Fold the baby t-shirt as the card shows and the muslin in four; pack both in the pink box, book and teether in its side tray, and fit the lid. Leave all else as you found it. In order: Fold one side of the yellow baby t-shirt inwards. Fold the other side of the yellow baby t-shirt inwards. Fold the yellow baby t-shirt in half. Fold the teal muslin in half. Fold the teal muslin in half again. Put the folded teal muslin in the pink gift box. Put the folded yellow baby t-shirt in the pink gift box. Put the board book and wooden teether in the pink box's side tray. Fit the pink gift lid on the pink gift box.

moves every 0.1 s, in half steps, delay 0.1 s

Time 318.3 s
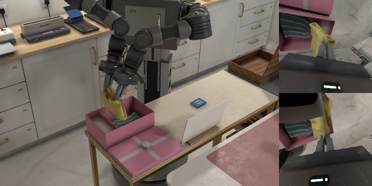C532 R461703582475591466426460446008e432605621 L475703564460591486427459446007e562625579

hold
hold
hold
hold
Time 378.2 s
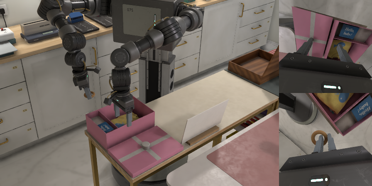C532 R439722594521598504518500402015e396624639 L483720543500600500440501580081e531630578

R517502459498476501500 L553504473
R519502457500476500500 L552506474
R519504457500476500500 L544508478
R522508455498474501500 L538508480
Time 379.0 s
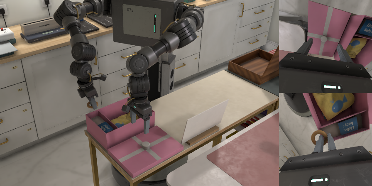C532 R447725576518598511551500414015e419629626 L500722534501600500440501580081e544630573

R518518474498486501500e549532484
R513512481498490501500
R507506489
R503502497500498500500
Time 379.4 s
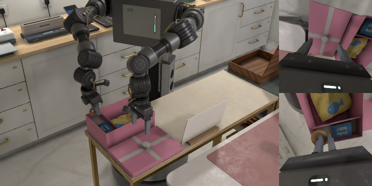C532 R450729570516598512560500420015e429635622 L501722533501600500440501580081e544630573

R500500500
hold
hold
R500506503
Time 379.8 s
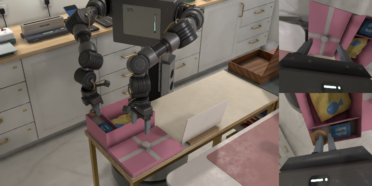C532 R450729570516598513561500420015e430636622 L501722533501600500440501580081e544630573

R498512504
R498520504
R497524503e499526498
R498526501
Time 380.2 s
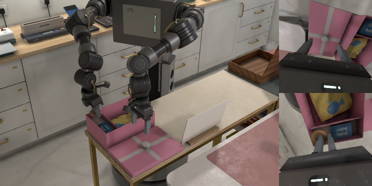C532 R450731570516598513561500420015e430638621 L501722533501600500440501580081e544630573

R498528501
R500528500
R500528500
R500522500
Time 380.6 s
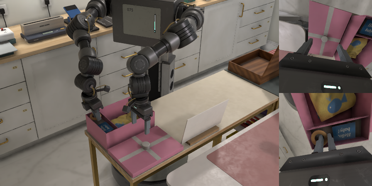C532 R450737570516598513561500420015e430643621 L501722533501600500440501580081e544630573

R500516500
R500508500
hold
hold
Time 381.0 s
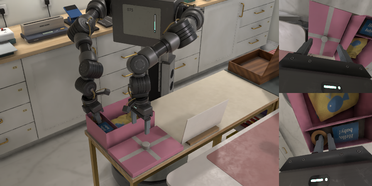C532 R450741570516598513560500420015e431646621 L501722533501600500440501580081e544630573

R500500500
R500502500500500497500
R501506502
hold
R501504502
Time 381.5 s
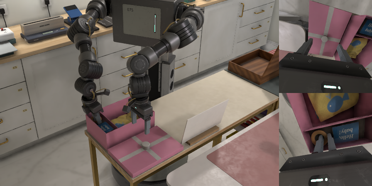C532 R450741570517598513560500420015e431646621 L501722533501600500440501580081e544630573

R500504500
R500506500
R500506500
hold
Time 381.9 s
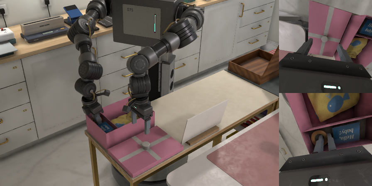C532 R450742570517598513561499420015e431647621 L501722533501600500440501580081e544630573

R500500500
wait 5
R501500502500500503510
R501500502500500503508
hold
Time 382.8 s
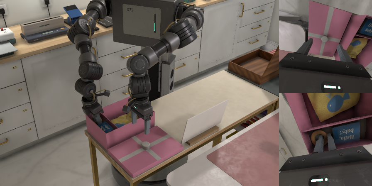C532 R450742570517598513560500420015e431647621 L501722533501600500440501580081e544630573

hold
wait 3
R497486500
R495474497
R492458497
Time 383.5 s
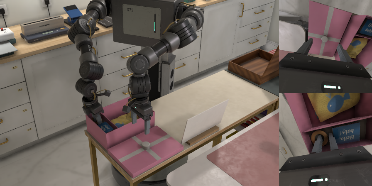C532 R450742570516598513561500420023e431647621 L501722533501600500440501580081e544630573

R490450498502502499500
R484436506503510495500
R476432512505516493500
R472444519505522490500
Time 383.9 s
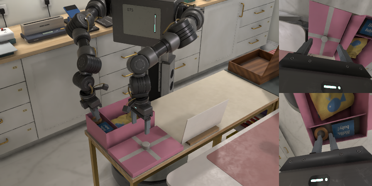C532 R448732570518598513558500419023e428640622 L501722533501600500440501580081e544630573

R471464522504526489500
R471476522502530487500
R473480523503530485500
R473482523503528485500
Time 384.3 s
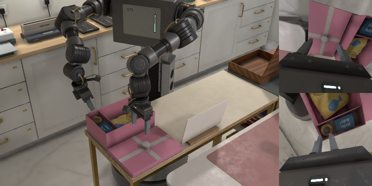C532 R442723574527596511543498410023e414634626 L501722533501600500440501580081e544630573

R471484525504528486500
R472486526504530486500
R472486526502530487500
R472488526501528486500
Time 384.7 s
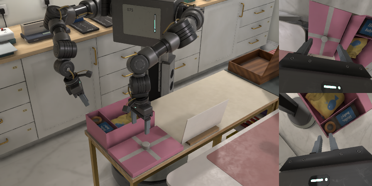C532 R437720579538592506524497403023e398636634 L501722533501600500440501580081e544630573

R471490528503528485500
R471494530504530486500
R472494529504530486500
R475496529502526487500
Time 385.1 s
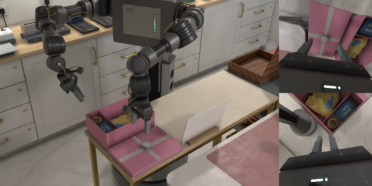C532 R431718585547588499503497400023e384639645 L501722533501600500440501580081e544630573

R477496528502524487500
R480496525501522489500
R483498520502520490500
R486500517502514493500
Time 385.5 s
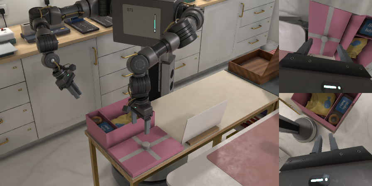C532 R426717590554584491485499401023e374644656 L501722533501600500440501580081e544630573

R490500513500510494500
R495498507500506497500
hold
hold
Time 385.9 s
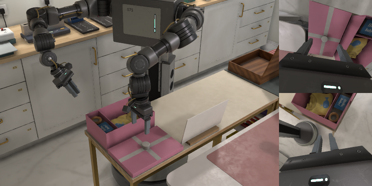C532 R424717593556582487477500403023e370646662 L501722533501600500440501580081e544630573

hold
L503508503500500500496
L507516508
L513528512
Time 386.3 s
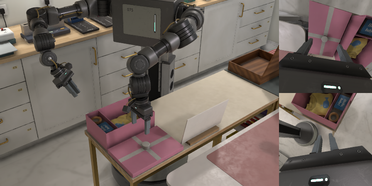C532 R424717593556582487477500403023e370646662 L501722534501600500440501580081e544630573

L516538513501500502496
L517544514
L515546511500500500496
L511544509
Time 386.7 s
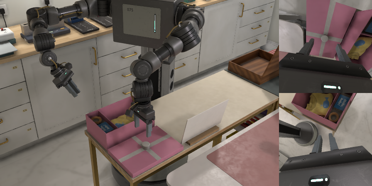C532 R424717593556582487477500403023e370646662 L504729536500600500440500580073e548634571

L511546509500500500496
L509546508
L508546506500500500496
L505536503
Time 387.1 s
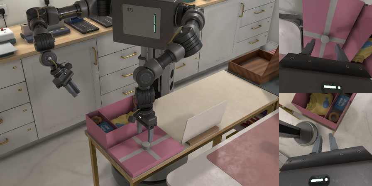C532 R424717593556582487477500403023e370646662 L506739538500600500440500580065e550640570

L503526503500500500496
L500512500
L500506500500500500497
L500500500
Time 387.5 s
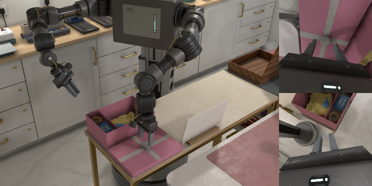C532 R424717593556582487477500403023e370646662 L506744538500600500440500580057e550644570

hold
hold
L500506500
L501512502
L501520502
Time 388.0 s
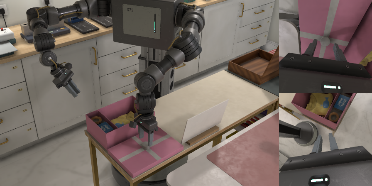C532 R424717593556582487477500403023e370646662 L506745538500600500440500580054e550644570

L500522500498500501500
L498526501
L498526501
L500522500
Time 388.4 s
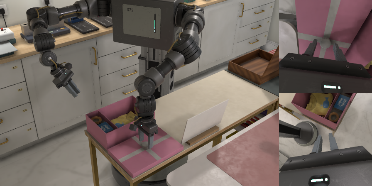C532 R424717593556582487477500403023e370646662 L507749538500600500440500580054e549647570

L500516500500498500500
hold
hold
L500500500
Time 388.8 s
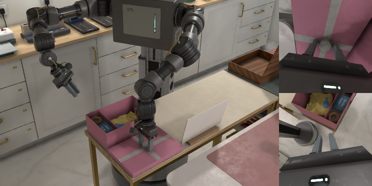C532 R424717593556582487477500403023e370646662 L506753538500600500439500579054e548650571

hold
hold
L500500500500500500493
hold
L500498500500500500493
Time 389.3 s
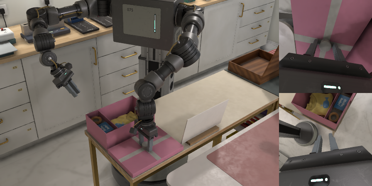C532 R424717593556582487477500403023e370646662 L506753538500600500439500579047e548650571

L500498500500500500493
L500500500500500500493
L500500500500500500493
L500500500500500500493
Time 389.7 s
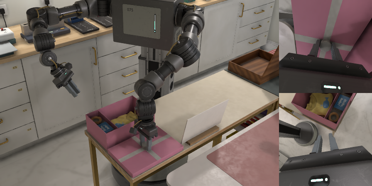C532 R424717593556582487477500403023e370646662 L506753538500600500439500579036e548650571

hold
L500500500500500500493
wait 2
L500494500
L500488500
L499482498
R501500502 L499478498
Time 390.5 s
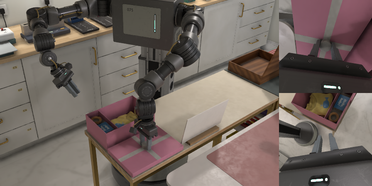C532 R424717593556582487477500403023e370646662 L506752538500600500439500579035e549649571

L497474497
L496470498
L496466498
L497462497
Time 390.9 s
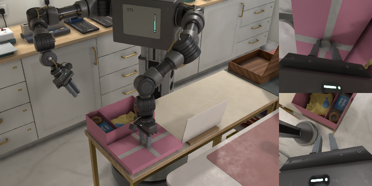C532 R424717593556582487477500403023e370646662 L506747538500600500439500579035e549646571

L497456497
L499452498
L497446500
L497444500
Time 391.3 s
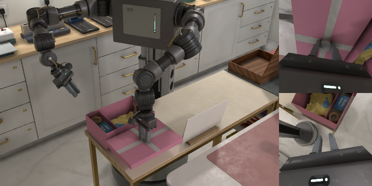C532 R424717593556582487477500403023e370646662 L505739537500600500439500580035e550640571

L496446498
L497452500
L495460504
L492466512
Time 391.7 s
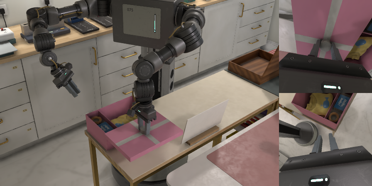C532 R424717593556582487477500403023e370646662 L504728537500600500439500580035e550633571

L482472526
L474476538
L470482544
L470490544
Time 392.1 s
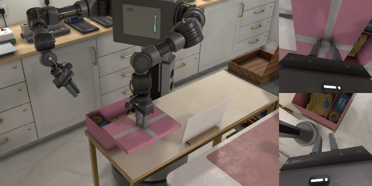C532 R424717593556582487477500403023e370646662 L501722542500600500439500579035e550629572

L470498544
L471500543
L471500540
L473500542
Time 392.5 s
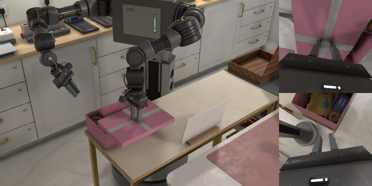C532 R424717593556582487477500403023e370646662 L495721550500600500439500579035e548628572

L471500543
L471498543
L471498543
L471498543
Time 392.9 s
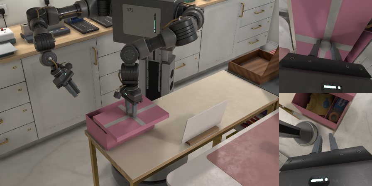C532 R424717593556582487477500403023e370646662 L490721559500600500439500579035e545628573

L473500542
L471500543
L473500542
L474500541
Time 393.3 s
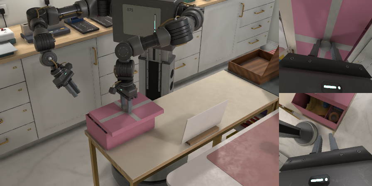C532 R424717593556582487477500403023e370646662 L484721568500600500439500579035e540629574

L476504539
L476506536
L481510530
L485512523
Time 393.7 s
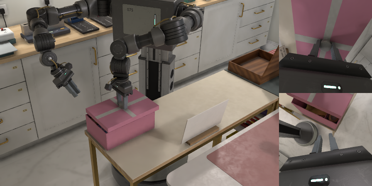C532 R424717593556582487477500403023e370646662 L479722576500600500439500579035e536629576

L492514515
L493514511
L497514505
L497514503
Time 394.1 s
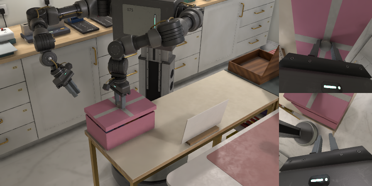C532 R424717593556582487477500403023e370646662 L477724579500600500439500580035e533632577

L500510500
hold
hold
hold
